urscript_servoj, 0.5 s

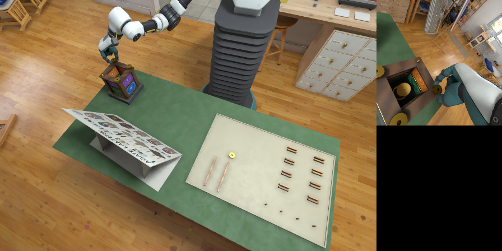R joints 34 37 82 2 -96 53, 495 -573 171, -3 0 -100, 37 -93 -1, 5, tips 6 33 125, 25 61 125, 7 44 69, -10 42 61, -22 41 55. Torso joints 352. Base. Camera 1055 46 823, -43 -19 -88, -33 94 -4
servoj([0.5878, 0.6495, 1.4228, 0.0276, -1.6734, 0.9255])
rq_move(243)
set_thumb([0.006, 0.033, 0.125])
set_index([0.025, 0.061, 0.125])
set_middle([0.007, 0.044, 0.069])
set_ring([-0.010, 0.042, 0.061])
set_little([-0.022, 0.041, 0.055])
set_torso([0.352])
set_base([0.000, 0.000, 0.0000])

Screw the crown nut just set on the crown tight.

servoj([0.5878, 0.6496, 1.4235, 0.0275, -1.6746, 0.9259])
rq_move(255)
set_thumb([0.018, 0.037, 0.123])
set_index([0.016, 0.058, 0.123])
set_middle([0.007, 0.044, 0.068])
set_little([-0.021, 0.041, 0.055])
set_base([0.000, 0.000, -0.0004])
